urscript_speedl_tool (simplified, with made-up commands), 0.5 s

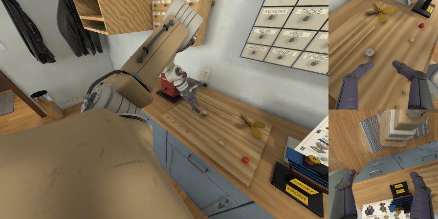R 328 264 -132, 0 100 0, -42 0 91, 126, tips 0 -74 146, 0 74 147. L 189 412 470, 60 78 -17, -18 -8 -98, 42, tips 0 30 146, 0 -29 147. Base. Head 65 42. Camera 519, 0 67 74, 100 0 0

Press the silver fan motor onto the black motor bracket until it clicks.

right: speedl(in_tool([0.001, 0.000, 0.000, 0.00, 0.00, 0.00]), a=5)
right: rq_move(0)
right: set_thumb([0.000, 0.000, 0.000])
right: set_index([0.000, 0.000, 0.000])
left: speedl(in_tool([-0.009, -0.085, 0.082, -0.01, 0.18, 0.21]), a=5)
left: rq_move(168)
left: set_thumb([0.000, 0.000, 0.000])
left: set_index([0.000, 0.000, 0.000])
set_base([0.000, 0.000, 0.000])
set_head([0.00, 0.00])
